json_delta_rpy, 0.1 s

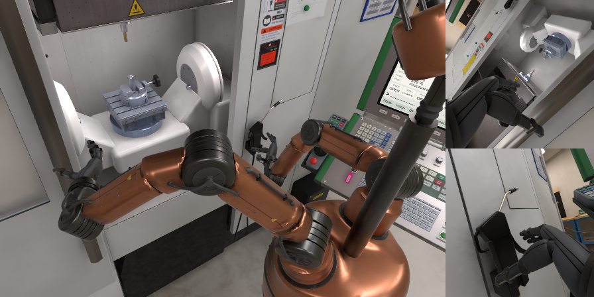R 628 -240 1049, 98 1 -20, 9 -92 39, 81, tips 13 -11 103, 18 89 104, 3 90 106, -11 90 102. L 489 542 1444, 95 30 -5, -30 95 0, 81, tips 12 10 103, 18 -89 104, 4 -90 105, -11 -90 102. Camera -221 616 2067, 59 -45 -67, -56 -82 5

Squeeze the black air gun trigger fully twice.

{"right": {"position": {"x": -14.1, "y": 1.9, "z": 6.7}}}
